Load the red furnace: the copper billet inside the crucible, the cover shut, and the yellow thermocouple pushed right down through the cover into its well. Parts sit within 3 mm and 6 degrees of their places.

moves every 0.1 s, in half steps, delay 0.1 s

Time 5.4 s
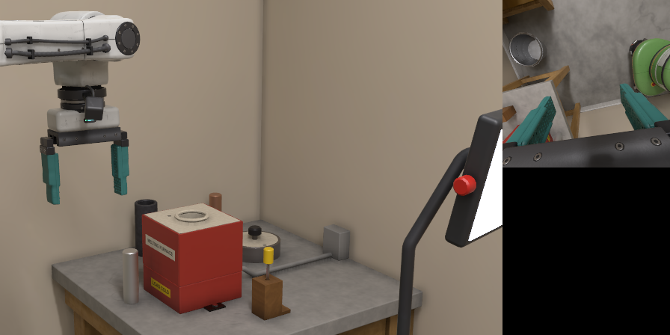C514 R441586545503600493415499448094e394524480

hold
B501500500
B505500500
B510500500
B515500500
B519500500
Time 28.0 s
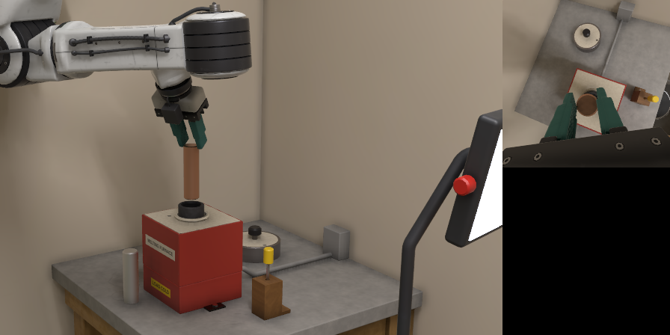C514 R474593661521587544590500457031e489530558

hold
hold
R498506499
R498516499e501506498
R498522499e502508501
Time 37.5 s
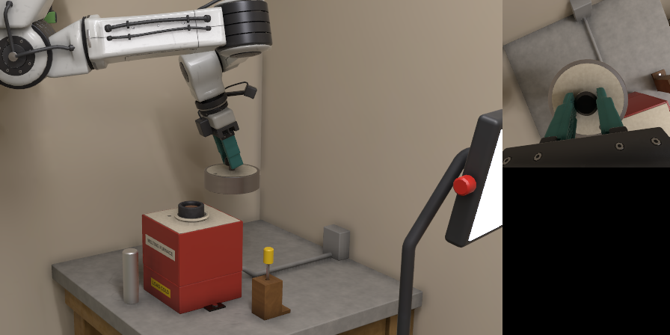C514 R493610693532594511533500406031e498527612

R476476456500538500500
R476478456500540500500
R476480456500540500500
R474482455500538500500e501498487
R474484455500538500500e501500487
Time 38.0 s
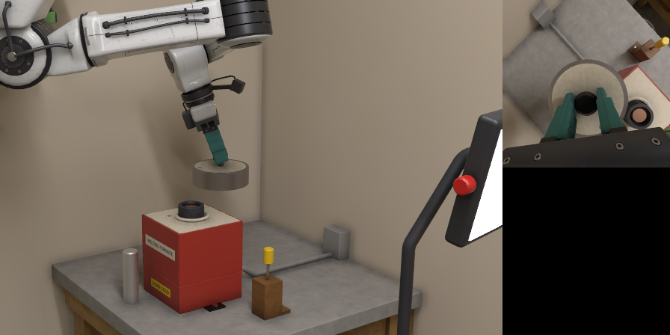C514 R487605681534594499498500400031e497524609

R474486455500538500500e500498488
R474488452500538500500e499496490
R471490448500540500500e501494484
R467494443500536500500e500498481
R463502436500530500500e501502472
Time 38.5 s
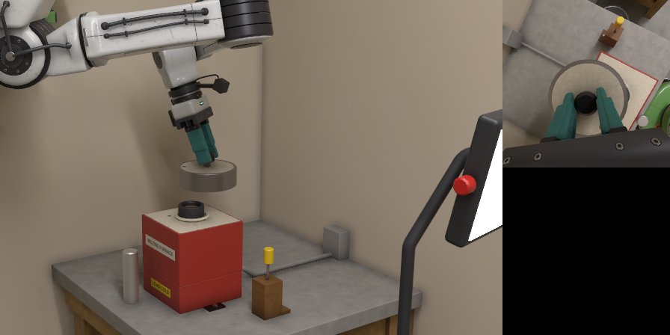C514 R481603670532594489466500406031e498524606

R467512443500520500500e502506475
R478520464e501512491
R489518484e500512500
R494508494499500502500e501506498
Re499502502
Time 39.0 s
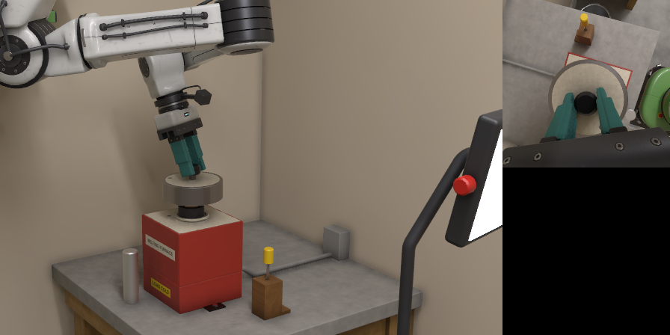C514 R474607659530594484452500412031e498526601

hold
hold
R500510500
R500524500501500498500
R500532500
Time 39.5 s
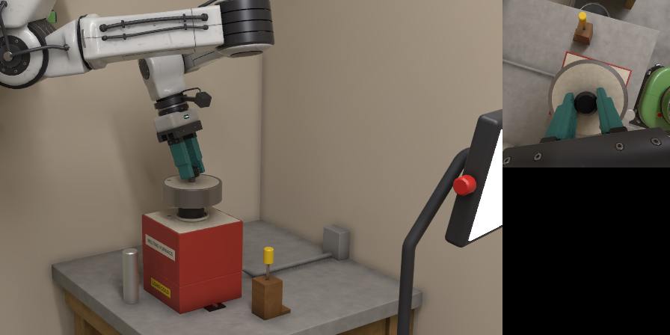C514 R474610658529594484452500412031e498529602

R498532499
R497528501
R497520501
R499508502
hold
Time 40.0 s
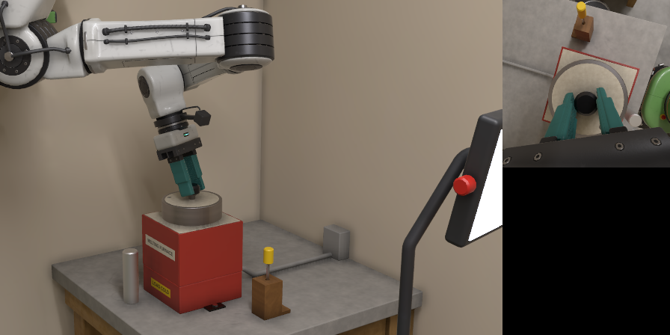C514 R474618659530594484452500412031e499533603

hold
R501504498500500500516
hold
hold
hold
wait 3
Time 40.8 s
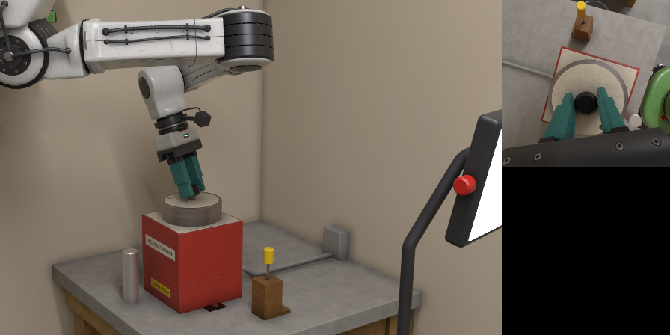C514 R474618658530594483452500412043e499534603

hold
R500486500
R500468500
R501454498
R505454496501496498500
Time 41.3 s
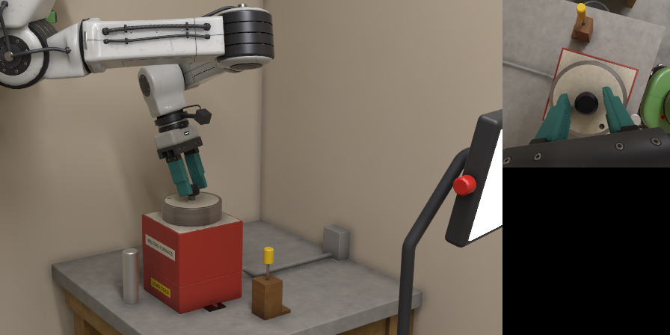C514 R474614658530594484452500412047e499530602

R514460490500494500500
R521468485500492500500
R533480478500488500500
R542492472500484500500
R550504466500482500500
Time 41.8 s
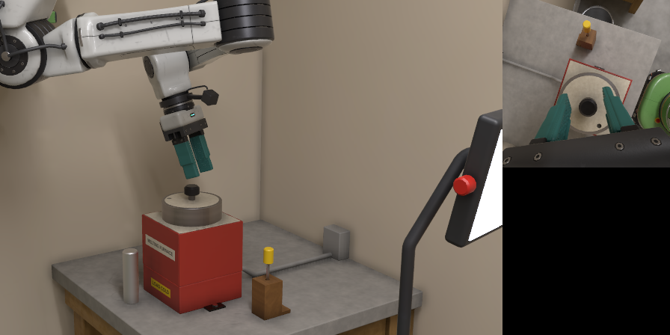C514 R479606655531594486458500409047e498524595

R555514462500478500500
R563526457500474500500
R570538454500470500500
R573550452500468500500
R571558453500468500500
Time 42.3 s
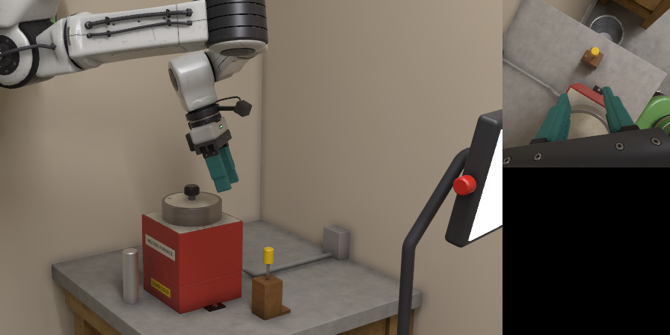C514 R496613644533594493481500402047e494525572

R564560456500470500500
R555560462501474498500e485522460
R542554472501482498500
R525546483
R513530491502498501500
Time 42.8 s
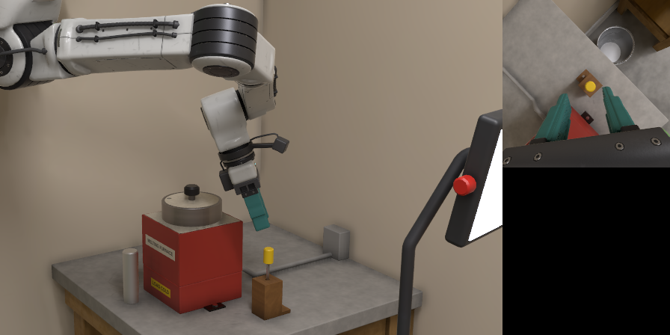C514 R510628634534594501503500400047e491531563

R505514496
R501502498500500500500
hold
hold
R504508500
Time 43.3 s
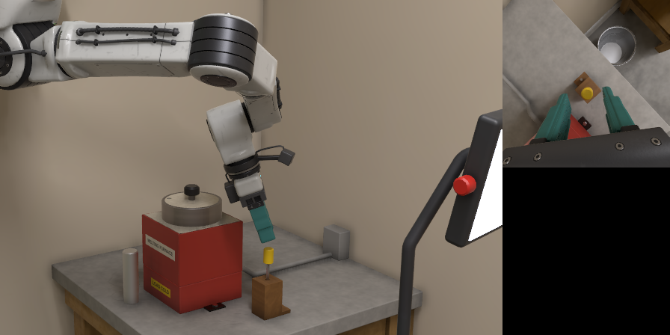C514 R511631634534594501504500400047e491533562

R510520499
R509534501
R506540502
R502538501
R500528500
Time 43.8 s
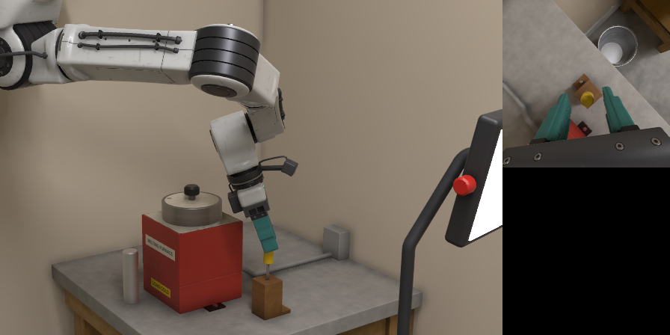C514 R513638634533594501503500400047e491539563

R500514500
hold
R498500499
hold
hold
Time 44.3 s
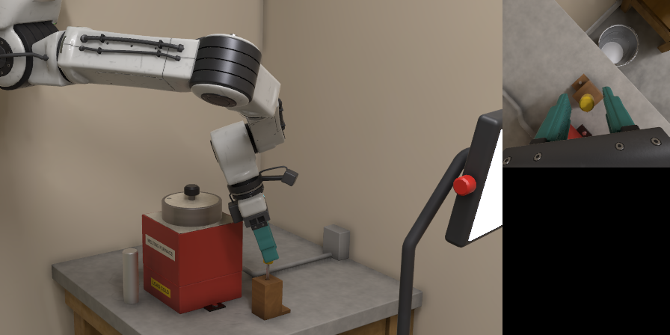C514 R513641634534594501504500400047e492540564

hold
R500498500500500500460
R500498500500500500460
R500500500500500500460
R500500500
R500500500500500500460
R500498500500500500466
hold
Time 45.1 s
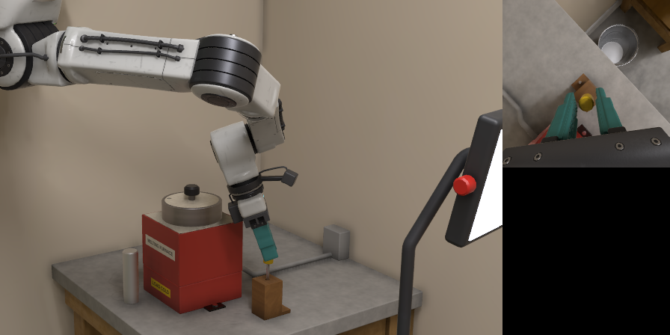C514 R513641634534594501503500400020e492540564

hold
R500496500
R500478500
R500458500500498500500
R500438500500496500500
